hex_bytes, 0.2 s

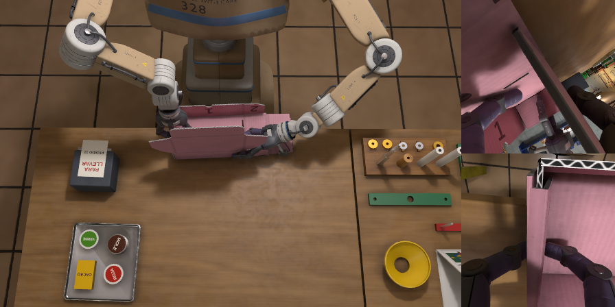R -167 1279 465, 1 98 -17, 100 0 6, 9, tips 0 -14 143, 0 13 142. L 28 1277 435, -86 49 -11, -16 -47 -87, 51, tips 0 42 146, 0 -26 144. Base. Camera 2103, 0 95 31, 100 0 0

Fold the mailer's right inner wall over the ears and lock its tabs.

7FE7FA803800800800FFF8008447E98007E07F77FE801804800800800863800800800800800800800800800
